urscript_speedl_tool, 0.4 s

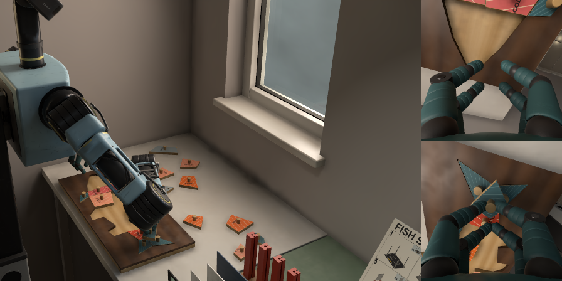R -175 975 1346, 0 100 0, -68 0 -74, 7, tips 19 -13 130, 19 11 131, -19 6 130, -19 -6 130. L -446 974 1714, 0 100 0, -64 0 -77, 23, tips 19 20 131, 19 -19 131, -19 -19 131, -19 19 131. Base. Camera 1872, 1 44 90, 100 -3 0

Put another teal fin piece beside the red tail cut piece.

speedl(in_tool([-0.175, 0.040, -0.001, 0.00, 0.02, -1.17]), a=5) # right
rq_move(255) # right
set_thumb([0.000, 0.000, 0.000]) # right
set_index([0.000, 0.000, 0.000]) # right
set_middle([0.000, 0.000, 0.000]) # right
set_ring([0.000, 0.000, 0.000]) # right
speedl(in_tool([-0.001, -0.001, 0.000, 0.00, 0.00, 0.00]), a=5) # left
rq_move(203) # left
set_thumb([0.000, 0.000, 0.000]) # left
set_index([0.000, 0.000, 0.000]) # left
set_middle([0.000, 0.000, 0.000]) # left
set_ring([0.000, 0.000, 0.000]) # left
set_base([0.000, 0.000, 0.000])
